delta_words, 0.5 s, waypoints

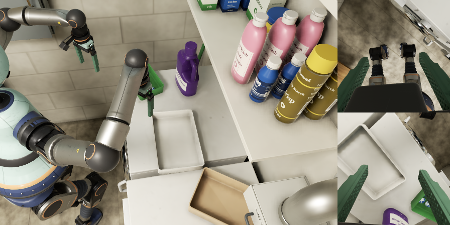R -72 763 566, 0 100 0, -82 0 57, 80. L -312 818 831, 0 100 0, 82 0 -57, 80. Camera 1093, 3 81 58, 100 -4 0

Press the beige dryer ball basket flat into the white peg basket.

R right 11 up 1 near 8 tipaway 1 cw 6 tipright 1
